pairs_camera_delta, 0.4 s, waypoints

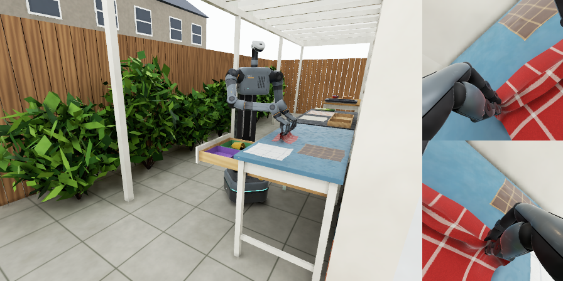R 569 -56 1720, -2 96 29, 82 18 -54, 0, tips 15 39 125, 24 52 125, 6 52 126, -13 47 121. L 673 -99 1864, 0 96 30, -82 -17 55, 0, tips 16 -38 124, 24 -50 125, 6 -49 125, -13 -48 121. Base. Camera 1297, 1 -96 -29

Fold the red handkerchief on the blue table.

R: position x=+14 y=-25 z=-15 rotation rx=-0.1 ry=+0.1 rz=-0.3 thumb thumb_x=+4 thumb_y=+25 thumb_z=-10 index index_x=-1 index_y=-13 index_z=-5 middle middle_x=+0 middle_y=-9 middle_z=-4 ring ring_x=+0 ring_y=+0 ring_z=+0 | L: position x=+15 y=-24 z=-16 grip=+1 thumb thumb_x=+3 thumb_y=-25 thumb_z=-10 index index_x=-1 index_y=+14 index_z=-6 middle middle_x=+0 middle_y=+7 middle_z=-4 ring ring_x=+0 ring_y=+0 ring_z=+0 | base forward=+0 left=+0 turn_left=+0.0
